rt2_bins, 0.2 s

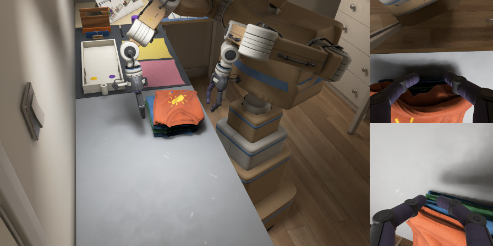R 537 -96 856, 3 35 -93, -33 -88 -34, 13, tips 0 -15 146, 0 15 146. L 272 -17 842, 21 -7 -98, 32 95 0, 36, tips 0 27 146, 0 -26 146. Base. Camera 946 727 1584, -45 -61 -65, -82 57 4

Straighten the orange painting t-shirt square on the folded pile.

0 128 126 136 128 128 128 228 128 128 128 128 128 128 126 129 136 128 128 128 182 128 128 128 128 128 128 128 128 128
